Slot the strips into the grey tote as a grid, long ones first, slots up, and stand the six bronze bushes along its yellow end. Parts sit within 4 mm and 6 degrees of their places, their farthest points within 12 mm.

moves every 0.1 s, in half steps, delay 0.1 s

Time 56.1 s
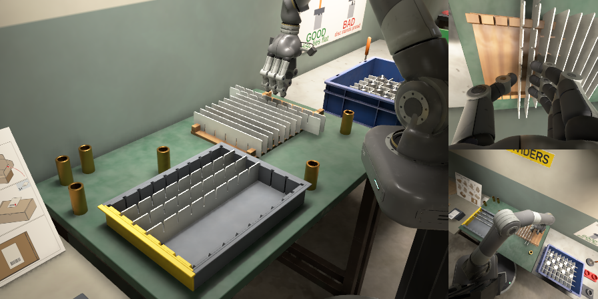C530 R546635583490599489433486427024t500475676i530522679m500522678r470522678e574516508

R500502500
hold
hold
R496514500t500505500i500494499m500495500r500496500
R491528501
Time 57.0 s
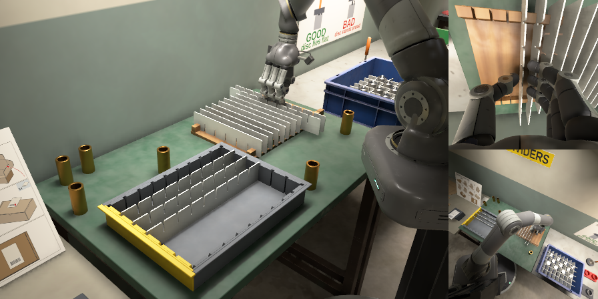C530 R545642584491599490433486427012t500481676i530515678m500516678r470517678e572520511

Rt500505500i500495500m500495500r500495500
R501502498t500505500i500495500m500495500r500495500
R499500497t500505500i500495500m500495500r500495500
Rt500503500i500499500m500495500r500495500
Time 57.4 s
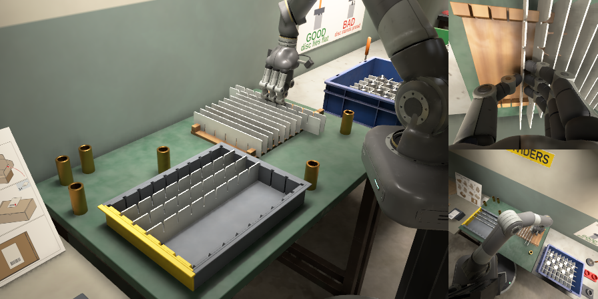C530 R545644584491599490433486427001t500486676i530510678m500511678r470512678e572520512

R499500497t500502499i500498499m500499499r500500499
Rt500510495i500494497m500495497r500497498
R500500500t500518490i500490495m500491495r500493496
R500496500t500523487i500487494m500487494r500489495
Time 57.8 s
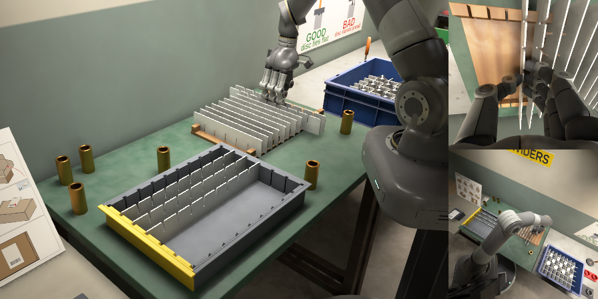C530 R545644584491599490433486427000t500488676i530509678m500509678r470510677e572520512

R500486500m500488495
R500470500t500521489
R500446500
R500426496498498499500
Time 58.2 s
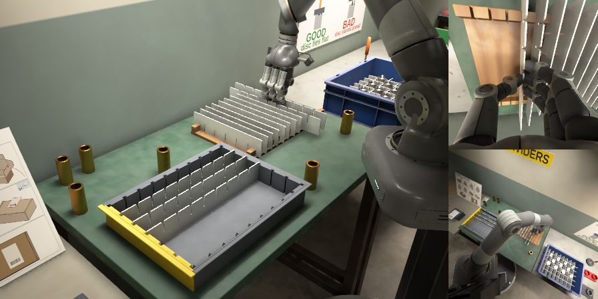C530 R545640584491599490433486427000t500489675i530508678m500509678r470509677e573517509

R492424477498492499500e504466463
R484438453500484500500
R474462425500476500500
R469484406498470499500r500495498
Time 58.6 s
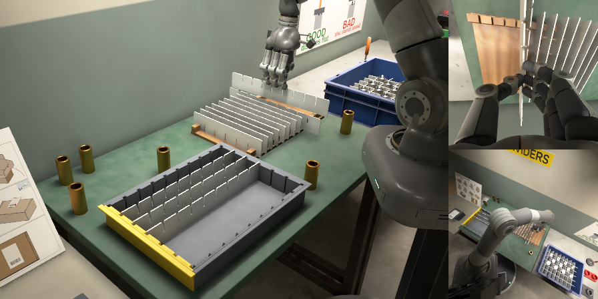C530 R543625577491599490440486421000t500495672i530499674m500510678r470502674e575509499

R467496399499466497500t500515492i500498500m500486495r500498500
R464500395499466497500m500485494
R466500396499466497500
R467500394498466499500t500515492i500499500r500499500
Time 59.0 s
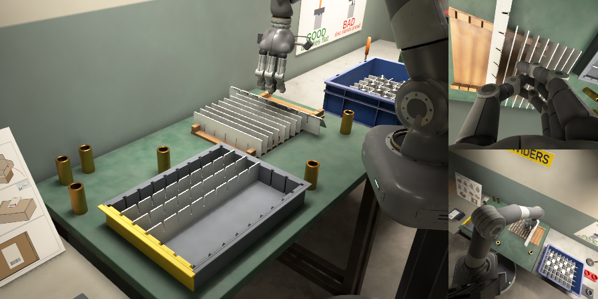C530 R535624554495599488461487409000t500496672i530496673m500512679r470499673e576501487

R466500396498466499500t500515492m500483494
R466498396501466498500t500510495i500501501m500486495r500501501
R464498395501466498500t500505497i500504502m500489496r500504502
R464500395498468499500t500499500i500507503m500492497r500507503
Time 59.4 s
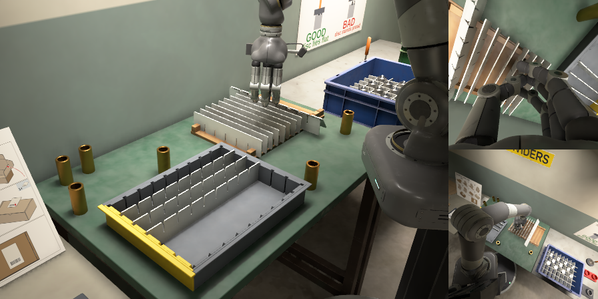C530 R528624531500599488486488402000t500496673i530496674m500513679r470499674e578497476

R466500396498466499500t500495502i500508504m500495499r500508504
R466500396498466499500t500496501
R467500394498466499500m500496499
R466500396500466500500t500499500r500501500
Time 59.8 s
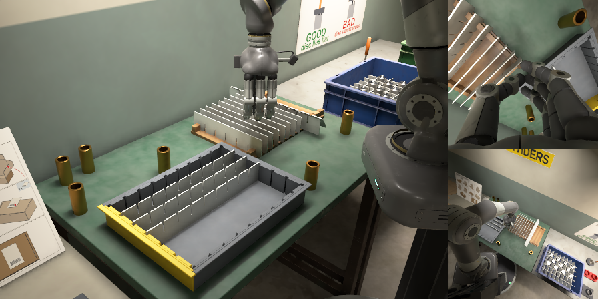C530 R520624508503599488512487401000t500491674i530504677m500511679r470507678e580494468

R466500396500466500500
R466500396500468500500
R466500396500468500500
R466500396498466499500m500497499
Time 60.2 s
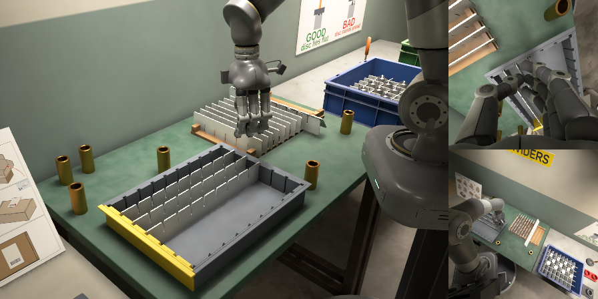C530 R513624485507599490536488408000t500490674i530505678m500511679r470507677e579493462

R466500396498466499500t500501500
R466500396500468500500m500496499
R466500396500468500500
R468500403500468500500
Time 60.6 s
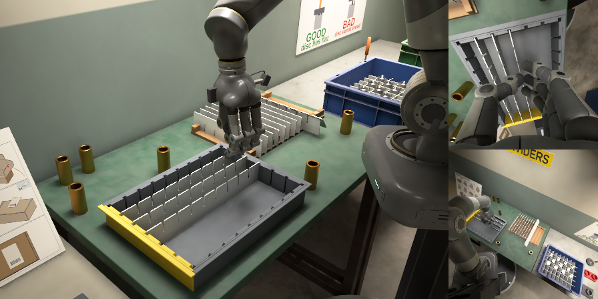C530 R505624462510599493559488420000t500490675i530505678m500510679r470507677e575494458

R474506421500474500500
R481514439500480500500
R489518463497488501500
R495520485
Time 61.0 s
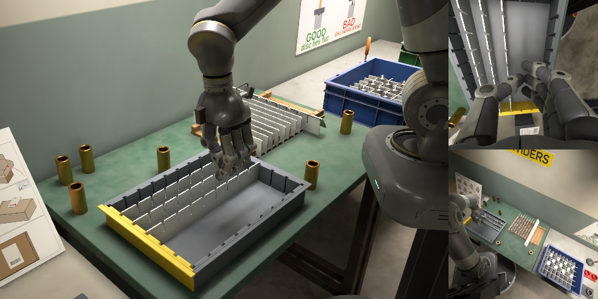C530 R500626446511599495572488432000t500490675i530505678m500510679r470507677e569496456

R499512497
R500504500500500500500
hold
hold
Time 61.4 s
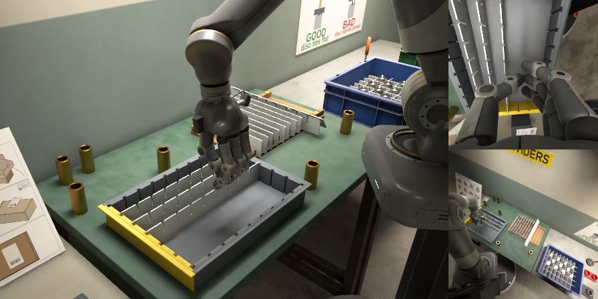C530 R500628445511599495573488433000t500490675i530505678m500510679r470507677e568497456

R505500515500504500500
R509500532500510500500t500497500i500505500m500501498r500504500
R517498554500518500500t500490501i500512501m500508499r500510501
R525498579500526500500t500485501i500516500m500510499r500514501
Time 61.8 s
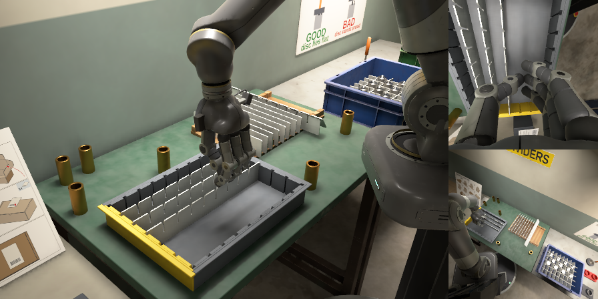C530 R501628449511599494570488429000t500489675i530507678m500511679r470509677e570496458

R531500596499532502500i500514500m500511500
R532500603497534501500r500507500
R531500605498534499500
R533500606500536500500
